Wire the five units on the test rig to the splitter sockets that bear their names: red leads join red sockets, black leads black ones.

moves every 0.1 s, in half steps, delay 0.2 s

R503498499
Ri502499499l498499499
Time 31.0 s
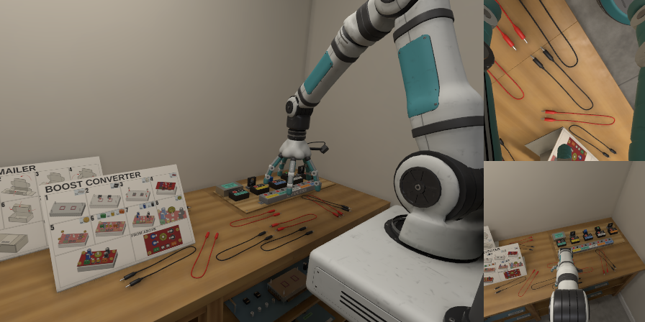C517 R547580461500600500421500438158t500410647i585472647m553573647r447573647l415472647e577457385

Ri510497495l490497495
Ri519494489l481494489
Ri518494489l482494489
Ri516495489l484495489
Ri512496491l488496491
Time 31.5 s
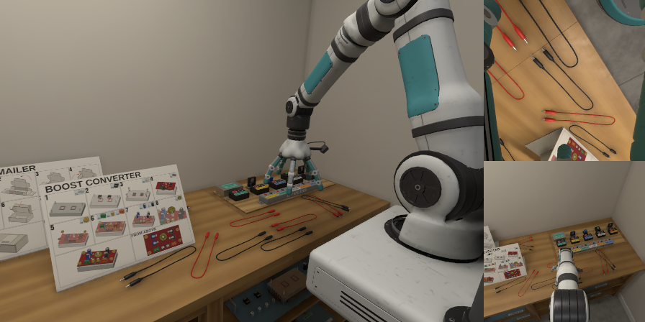C517 R547580461500600500421500438158t500410647i597468641m553573647r447573647l403468641e577457385

Ri507498494l493498494
Ri504499496l496499496
hold
Rt500504500m498497500r502497500
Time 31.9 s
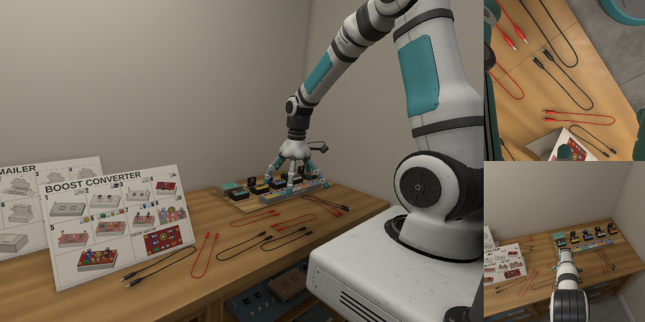C517 R547580461500600500421500438158t500410647i611464631m553573647r447573647l389464631e577457385

Rt500507500m496494500r504494500
Rt500510500m494492500r506492500
Rt500510500m494492500r506492500
Rt500509500m494491500r506491500
Rt500507500m494491500r506491500
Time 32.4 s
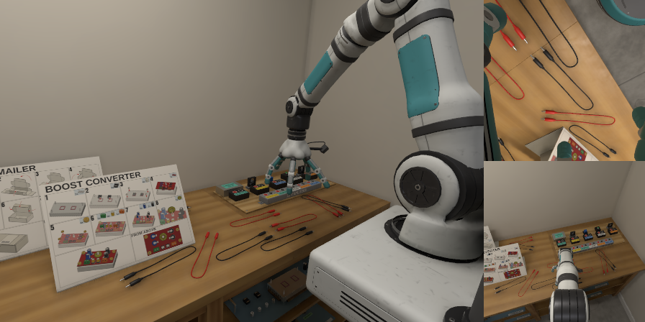C517 R547580461500600500421500438150t500417647i612464629m549567647r451567647l388464629e577457385

Rt500505500m494491500r506491500
Rt500505500m493491500r507491500
Rt500506500m493491500r507491500
Rt500507500m493491500r507491500
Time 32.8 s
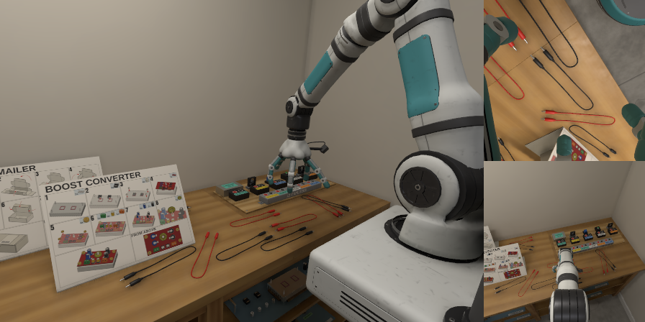C517 R547580461500600500421500438126t500427647i612464629m541556647r459556647l388464629e577457385

Rt500508500m493491500r507491500
Rt500508500m493491500r507491500
Rt500509500m493491500r507491500
Rt500509500m493490497r507490497
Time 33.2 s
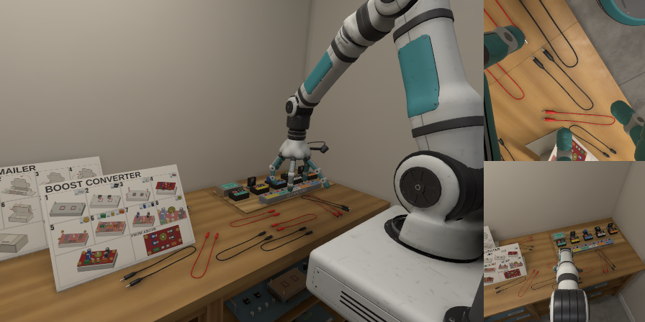C517 R547580461500600500421500438103t500435647i612464629m533546647r467546647l388464629e577457385

Rt500508500m493490493r507490493
Rt500509500m493490490r507490490
Rt500510499m494491488r506491488
Rt500511496m494492492r506492492
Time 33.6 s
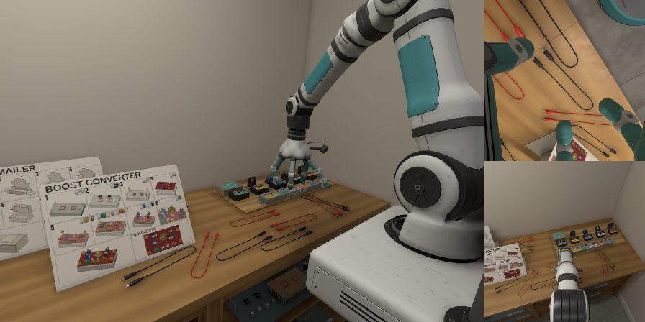C517 R547580461500600500421500438077t500446647i612464629m525534644r475534644l388464629e577457385

Rt500511492m494492495r506492495
Rt500511489m494491499r506491499
Rt500511489m494491499r506491499
Rt500511493m497496500r503496500
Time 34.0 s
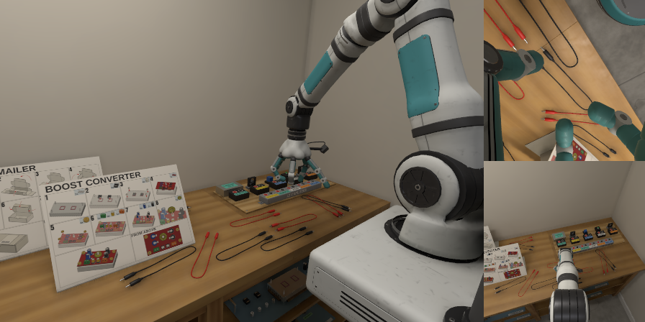C517 R547580461500600500421500438051t500459643i612464629m517524633r483524633l388464629e577457385

Rt500509497m497497500r503497500
Rt500507499
Rt500506500
Rt500505500
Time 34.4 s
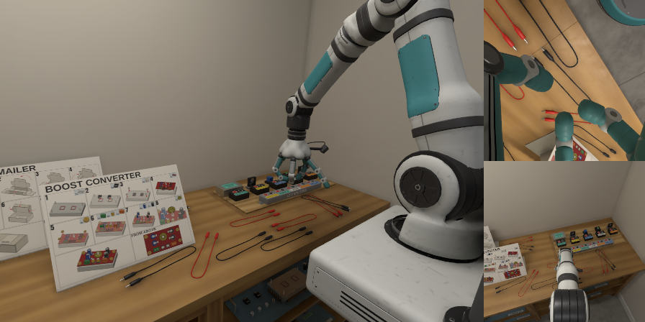C517 R547580461500600500421500438030t500472633i612464629m512517633r488517633l388464629e577457385

Rt500501500
Rt500504497i500500501m498496497r502496497l500500501
Rt500502500i501500500m500499500r500499500l499500500
Rt500502499i499500501m499498499r501498499l501500501
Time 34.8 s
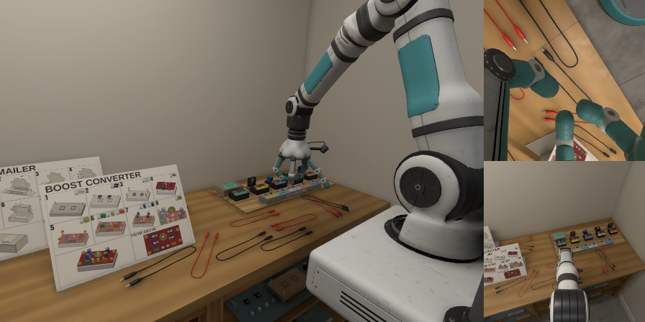C517 R547580461500600500421500438024t500478633i612464629m511516633r489516633l388464629e577457385

Rt500505497i496501504m497496497r503496497l504501504
Rt500501501i499500500m501501501r499501501l501500500
Ri501500499l499500499
Rm502503502r498503502
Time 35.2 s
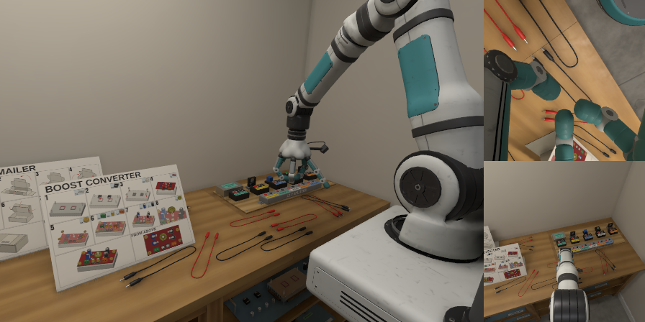C517 R547580461500600500421500438018t500481631i612464630m510513631r490513631l388464630e577457385

R502498497
hold
R504496498
hold
R504498498
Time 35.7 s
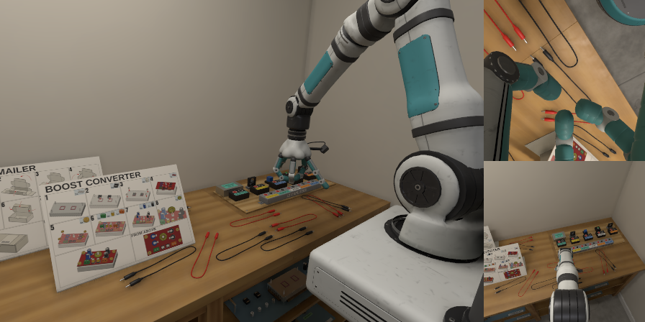C517 R547580461500600500421500438021t500481633i610464632m511515633r489515633l390464632e577457385

hold
B500499500
B502494500
B506485500
B511475499
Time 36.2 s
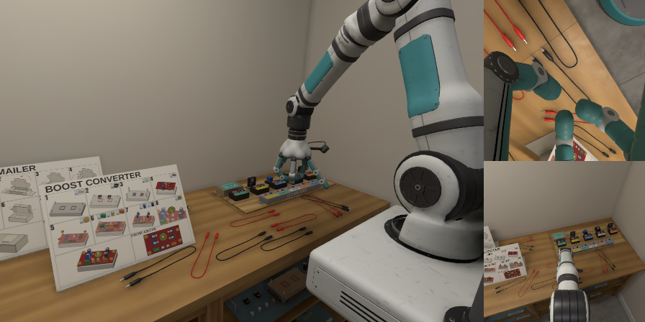C517 R548580461500600500421500438021t500481633i610464632m511515633r489515633l390464632e577457385

B515465499
B518457499
B520449499
B522444499
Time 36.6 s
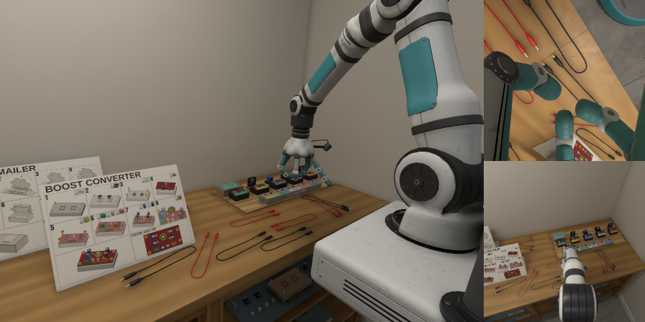C517 R553580470500600500421500438021t500481633i610465632m511515633r489515633l390465632e582457394

B524440499
B525438498
B526437498
B525438499
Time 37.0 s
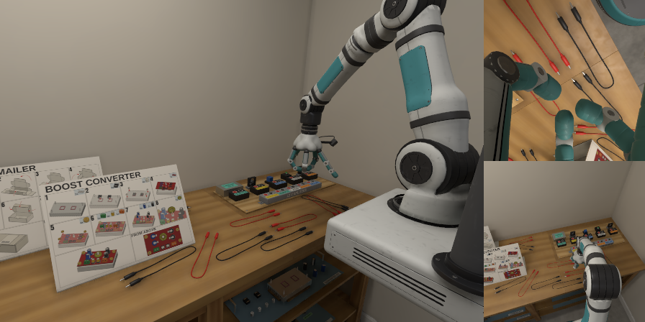C517 R566580492500600500421500439021t500481633i610465632m511515633r489515633l390465632e595457416

B524440499
B522445498
B520451498
B517458499
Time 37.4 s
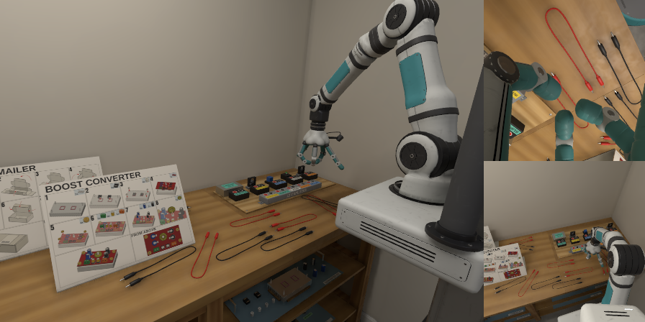C517 R581580518500600500421500439021t500481633i610465632m511515633r489515633l390465632e610457441

B514466500
B510476500
B506486500
hold
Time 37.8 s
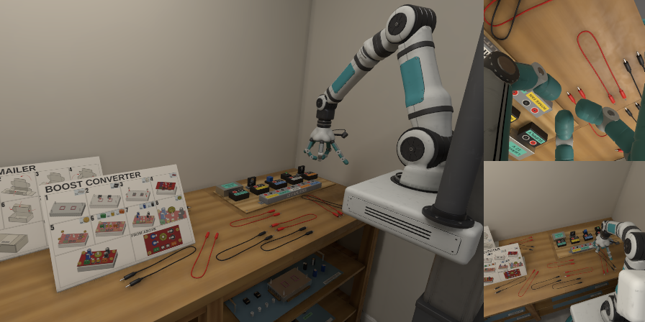C517 R592580535500600500421500439021t500481633i610465632m511515633r489515633l390464632e620457458

hold
hold
hold
hold
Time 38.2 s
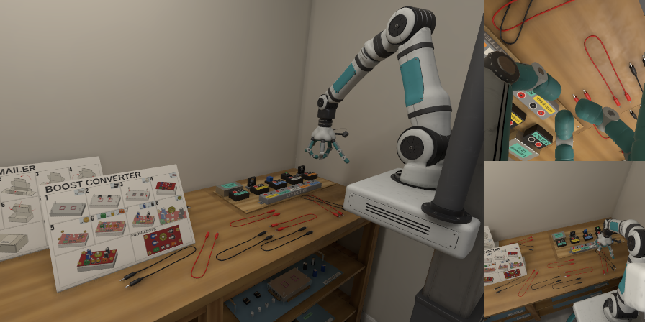C517 R594580538500600500421500439021t500481633i610465632m511515633r489515633l390465632e622456461

hold
hold
hold
R511510498500498500500
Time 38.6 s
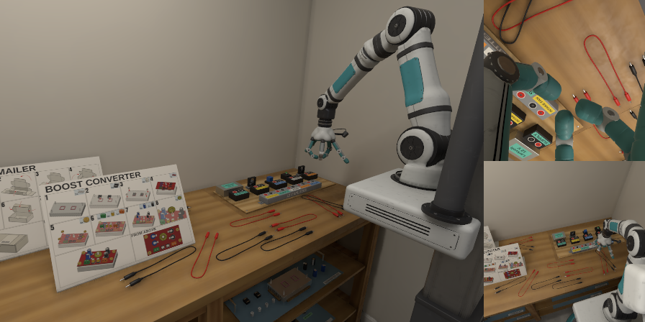C517 R593580538500600500421500439021t500481633i610465632m511515633r489515633l390465632e622457462

R523526499500496500500
R542548499500494500500
R556568499500490500500
R567582497503488499500
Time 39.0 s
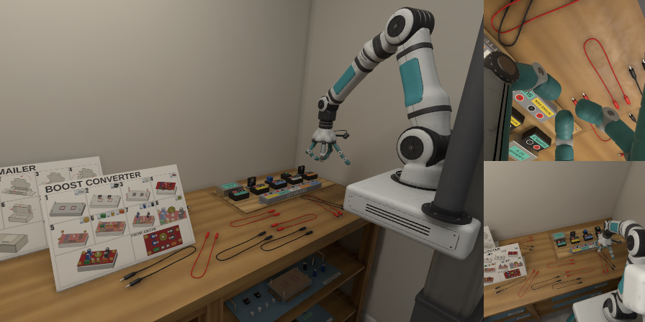C517 R595583538500600500421500438021t500481633i610465632m511515633r489515633l390465632e622457463

R572586498503488499500
R572586498501488498500
R572588498501488498500
R572588498503488499500
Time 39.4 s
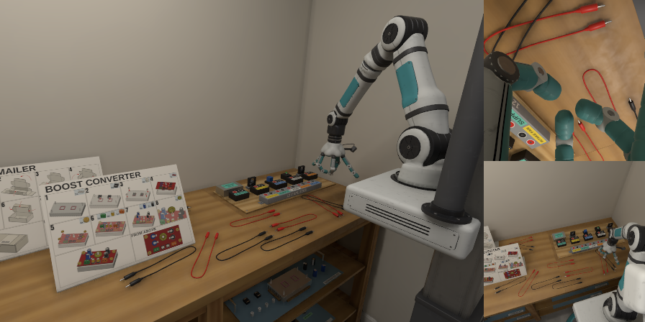C517 R609599538500600500427501432021t500481633i610465632m511515633r489515633l390465632e624461472

R572588498503488499500
R567584497501488498500
R559576499501490498500
R542556499501492498500
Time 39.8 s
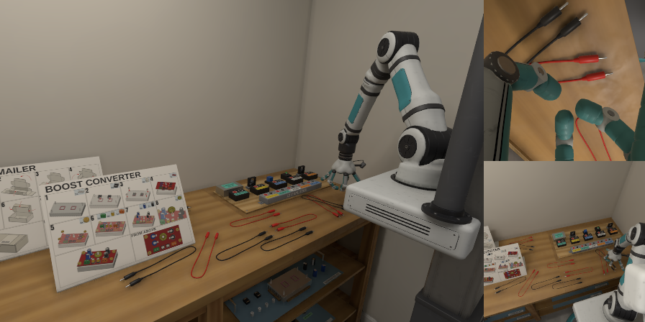C517 R624619538500600501433501426021t500481633i610465632m511515633r489515633l390465632e628469485

R524536497
R511516495
R504504498
hold
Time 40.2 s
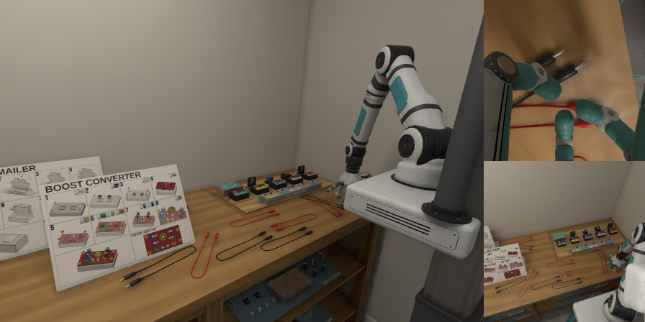C517 R633632539501600501438501422021t500481633i610465632m511515633r489515633l390465632e633477494

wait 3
R499498497
hold
R499498497
hold
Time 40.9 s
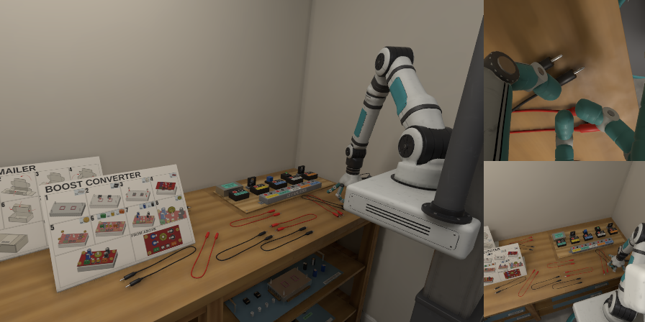C517 R633633538501600501437502422021t500481633i610465632m511515633r489515633l390465632e633478495

hold
R506520495500486500500t500498500m501501500r499501500
R512544489500474500500
R515556488500470500500
R514554490502472501500
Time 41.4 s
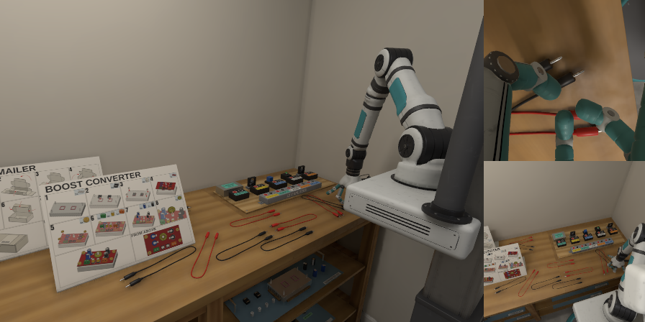C517 R634636538501600501443502418022t500481633i610465632m511515633r489515633l390465632e633479496

R507538493502484501500m500501500r500501500
R502520494500494500500
R499516497m501501501
R501518498t500497503
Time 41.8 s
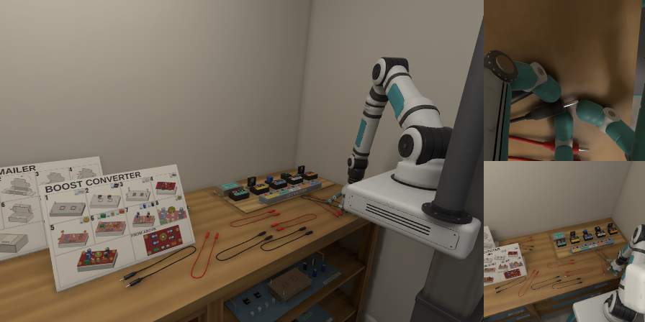C517 R636644536501600502456502410022t500482630i610465632m511516631r488515631l390465632e635486501

Rm501502503r500502503
Rt500496504r500503503l497499497
Rt500495506m502502504r500503504l496498496
Rl497499497
R501514498497504501500t500492506m503504504r499505504l497499497
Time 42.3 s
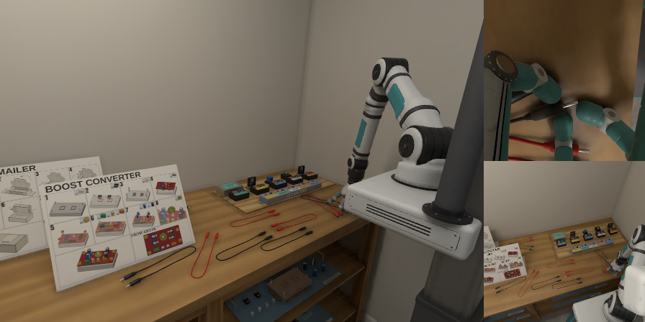C517 R636645536501600502457503410021t500482630i610465632m511515630r488515630l390464632e635486502

R501504496497522501500t500491506m504504504r498506504
R502494494499538502500t500491506m504505504r498506504
R502496494500534500500t500492505m503505504r498505504
R502502497500522500500
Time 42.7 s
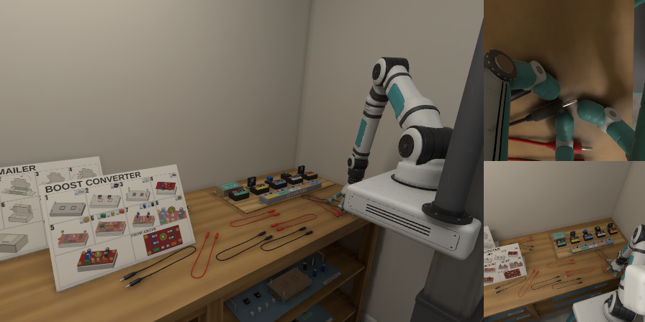C517 R636644536501600502448502415026t500479633i610465632m513517632r488517633l388464630e635486501

R501510498t500497502m500501501r499500501
R499514497t500498501i504499496m500501500r499500500
R493514503t500499501m499501500r498499500
R488514507t500500501i502499497
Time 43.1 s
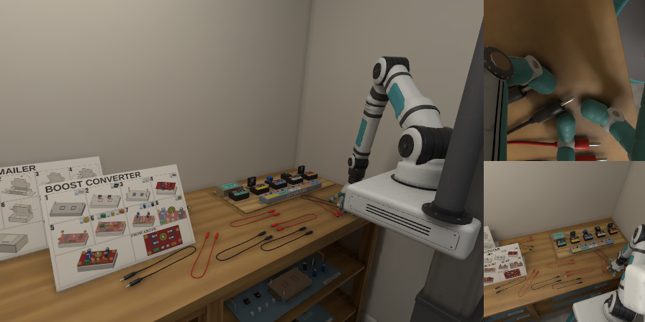C517 R636644536501600502437502422032t500475634i610465632m514518634r488520634l388464630e635485501

R485512512t500502499i502499498m498499499r499498499l499500499
R484510513t500502499i499500500r500498500l502500501
Ri499500501m498499500l503501503
R495508504i498500501l503501502
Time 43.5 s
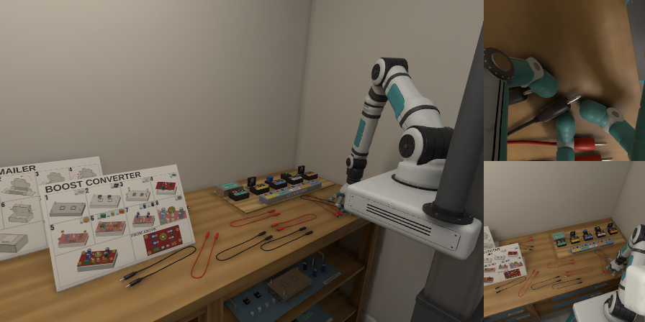C517 R634645537501600502437502422027t500478632i610465632m513517631r489517631l389464631e634486502

hold
hold
R498508499i496501503r498500501l501501501
R497508498i495502504
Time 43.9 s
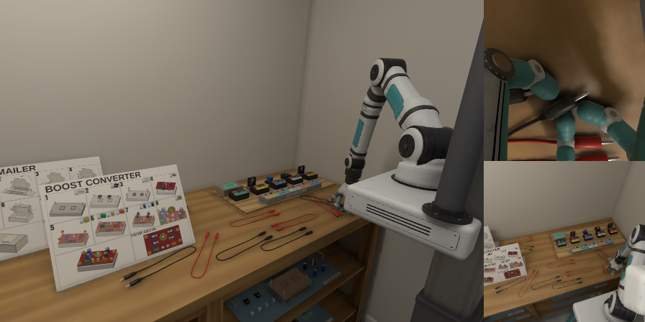C517 R633645538501600502437502422023t500479631i607465634m512515630r490516630l393465634e633487502

hold
R498508499
hold
R498508499
hold
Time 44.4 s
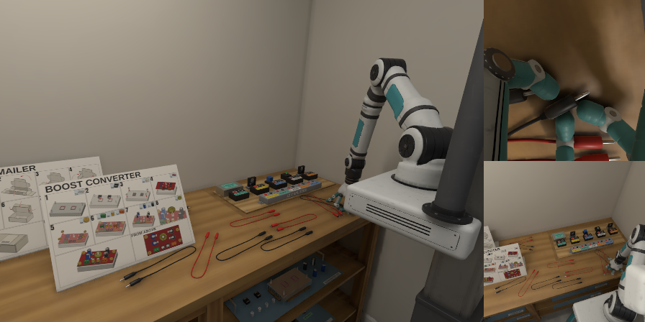C517 R633645538500600503437502422023t500479631i602467638m512515630r490515630l393465634e633486502

hold
Rt500501500i498501501m499501501r499500501l501501501
R498506499i496501503m499500501l503501502
R498508499i495502503l504502503
Rt500501500i495502503m499500501r500499501
Rl504502503
Ri497501502
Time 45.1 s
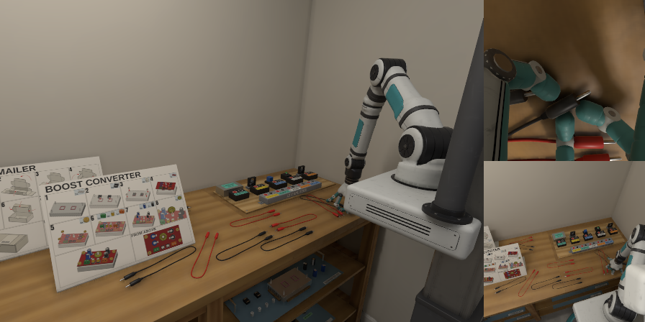C517 R633645538500600503437503422021t500480630i598468641m512514630r490515630l394465635e633487502

Rt500501500
Rm499500501
hold
hold
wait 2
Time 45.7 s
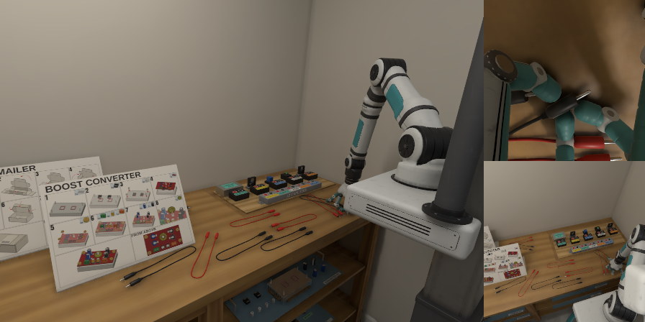C517 R633645539500600504437503422019t500481630i596469642m510513629r491514630l395465636e633486502

R501506496
R501490496
R501472496t500499502i516494488m502503503r497502503l490498491
R499456497i517494487l490498491
R501452498t500499502i516495488
R501468498m500501501l494498495
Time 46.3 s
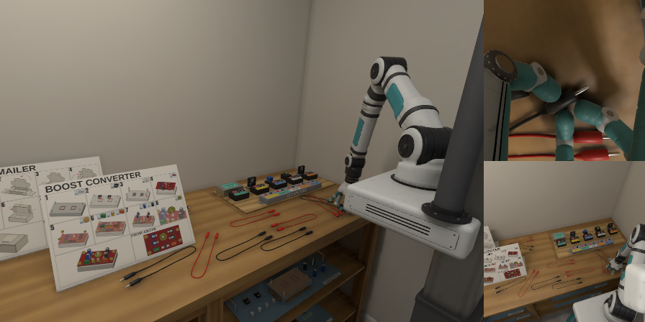C517 R633642538500600503437502422020t500481631i597468641m511514631r490514631l398467639e633484500

R501488498r500501500
Rl497499497
Rl498499498
R501498498500502500500t500499500m501501500r500501500
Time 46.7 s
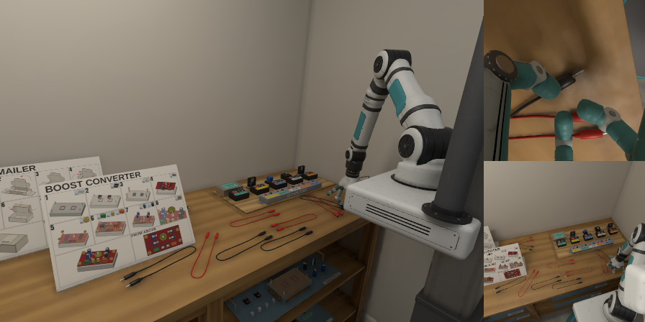C517 R633636538501600502437502422024t500480633i613464629m512516633r488516633l389464631e633480497

R501496498500508500500
R503492499500516500500
R504494501500522500500
R504496501500522500500
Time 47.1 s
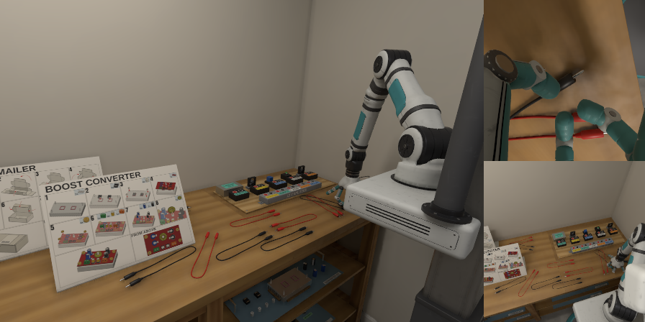C517 R633636538501600502435502424025t500479633i613464629m512517633r488517633l387463629e633480496

R503498499500514500500
hold
R501500498
hold
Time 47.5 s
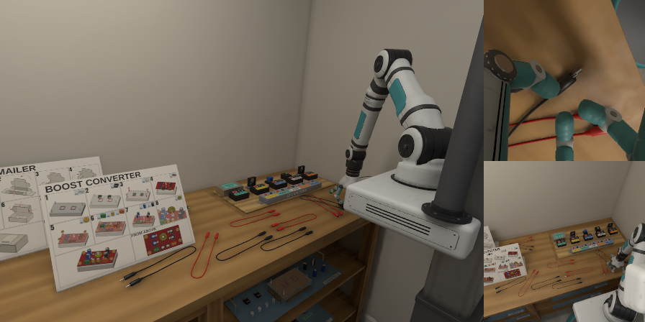C517 R634635539501600501425502434026t500479633i613464629m512517633r488517633l387463629e633479496

hold
R501498498
R502506497500498500500t500498500m501501500r499502500
R503524492500496500500
R502536489500496500500
R500532493500496500500
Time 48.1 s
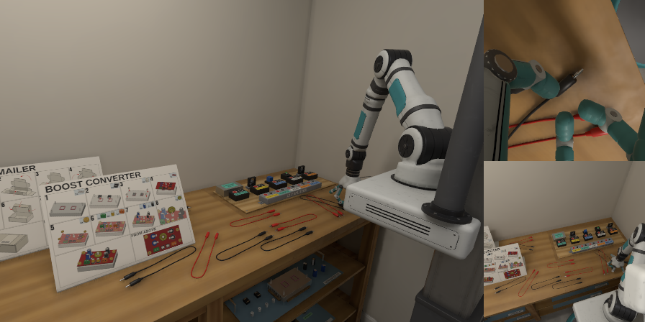C517 R634636539501600501425502433026t500479633i613464629m513517633r488517633l387463629e633480497

R501522496
R501514498
R498510499
R492504504
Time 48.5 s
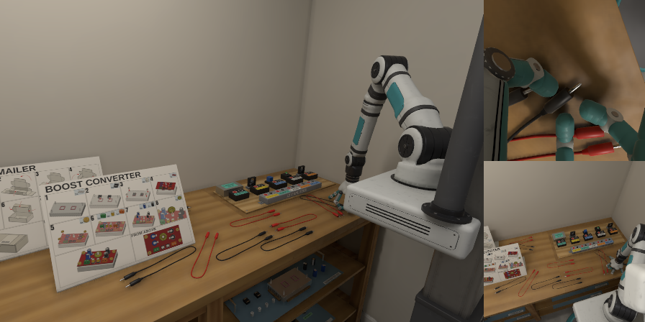C517 R634642538501600501427502431029t500477633i613464629m513518633r487519633l387463629e633485501

R490498508
hold
hold
hold
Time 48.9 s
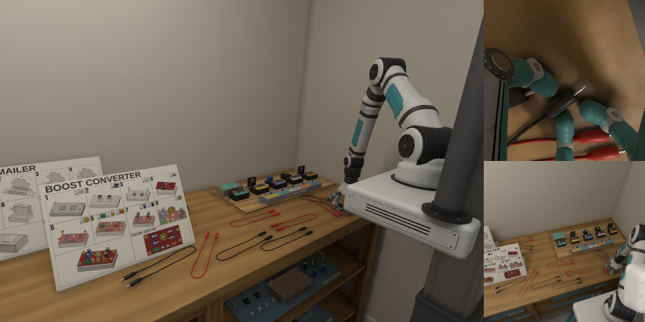C517 R633644539501600501427502432029t500477633i613464629m513518633r487519633l387463629e632486502

R497500501t500503500m498498500r501497500
R496502502t500503499i498500501m499498499r501498499l501500501
Ri496501503m498498499r501498499l503501503
Rt500502499i494502505m499498499r501498499l505502504
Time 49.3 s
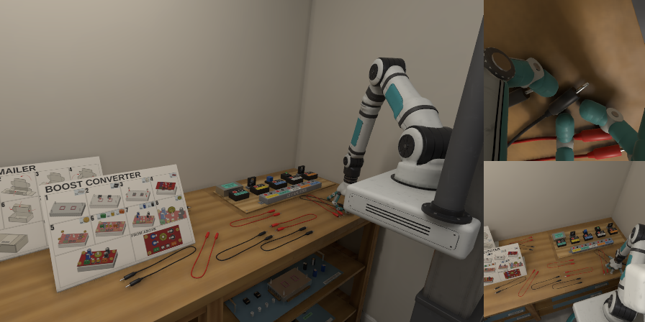C517 R632644539501600501427502432029t500478633i613464629m513518633r487518633l387463629e632486502

Ri495502504l505502504
Ri496501504
Ri496501504m499499500l506502505
Rt500501500i495501504r501499500l506502505
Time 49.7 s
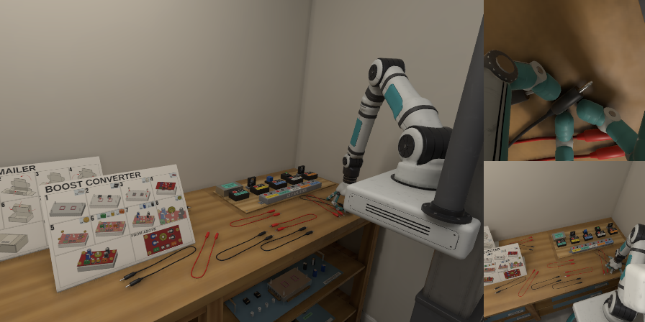C517 R632644539501600501427502432023t500481632i608465633m512515632r488516632l390464631e632486502

Ri499500501
Ri502500499l506502505
Rt500501500i501500499l506502505
Ri501500499m499499500
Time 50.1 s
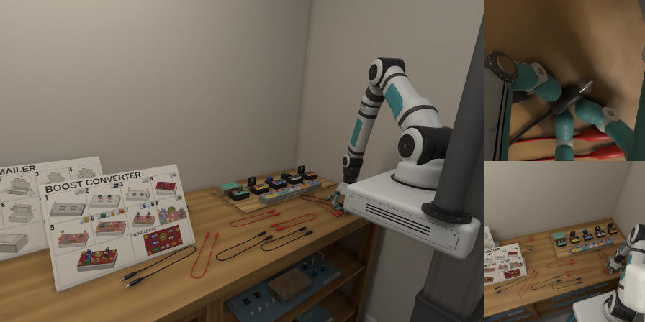C517 R632644539501600502427502432021t500482632i603466637m511515632r489515632l391465632e632486502

hold
Rr501499500
Rt500501500l505501504
hold
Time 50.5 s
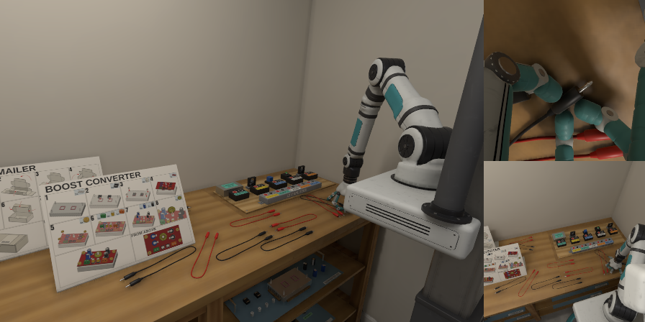C517 R632644539501600502427502432019t500483631i603467638m510514632r489515632l391465633e632486502

hold
Rm499499500l504501503
Rr500499500
Rt500501500
Rl505502504
Rr501499500
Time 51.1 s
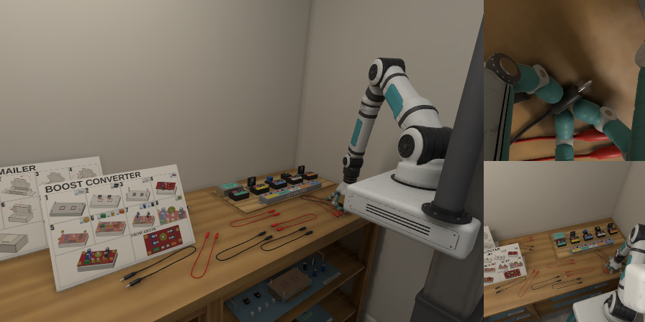C517 R632644539501600502427502431016t500484631i603467638m509513632r490513632l391465633e632486502

hold
hold
Rt500501500m500499500
hold
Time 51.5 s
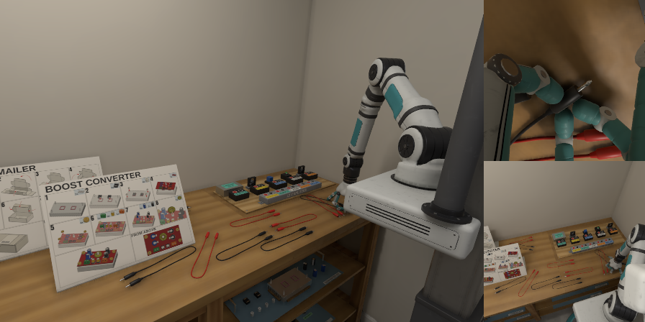C517 R632644539501600502427502432015t500485631i603467638m509513632r491513632l391465633e632486502

hold
Rt500499500i503499498
R499498497t500497500i506498495m501503500r499502500l501500501
Rt500494501m503505501r497504501l497499497
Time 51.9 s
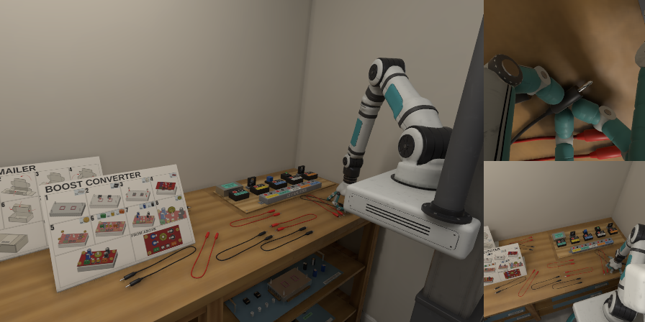C517 R632644539501600502427502432014t500485631i603467638m509512632r491513632l391465633e632486502

R501498498t500494501i505498496m504506501r496505501l496499496
Ri506498494m503504501r497504501l496499496
Rt500497501
Rl499500499
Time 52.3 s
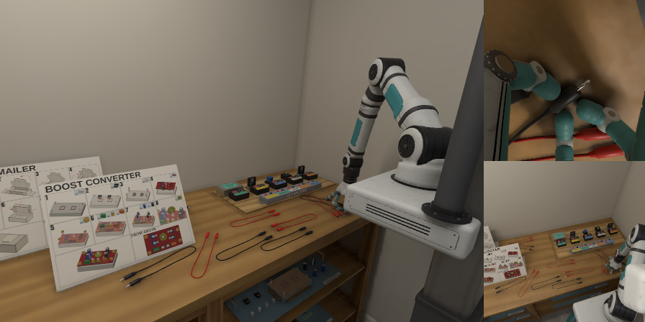C517 R632644539501600501427502432025t500479632i609464633m512516632r488516633l389464630e632486502

R500500500i502499498
Rt500504500i504499496m498497500r502497500
Rt500505500m497496500r503496500
Rt500505500m497496500r503496500
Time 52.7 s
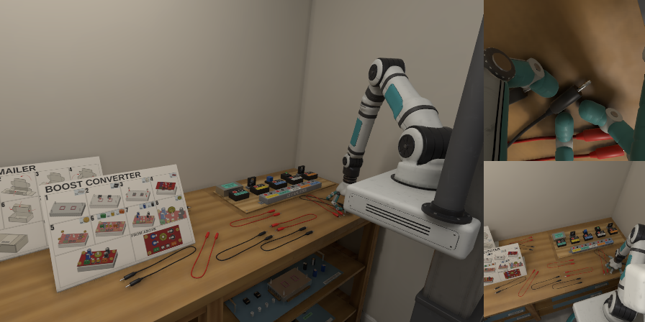C517 R632644539501600501427502432028t500478633i609465633m513518633r487518633l387464629e632486502

Rt500505500m497496500r503496500
Rt500505500m497496500r503496500
Rt500505500m497496500r503496500
Rt500505500m497496500r503496500
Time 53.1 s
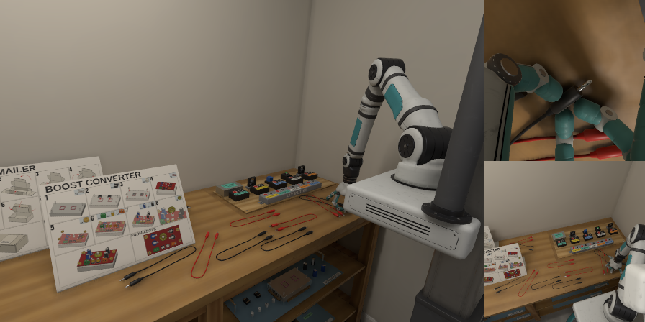C517 R632644539501600501427502432016t500484633i609465633m509513633r491513633l387464629e632486502

Rt500500499m497496499r500500499
Rt500502498i503499497m499499498r501498498l501500501
Rt500504496i501500499m498497497r502496497l503501503
Ri498501502m499498498l505502505
Ri496501503r502497498l506502505
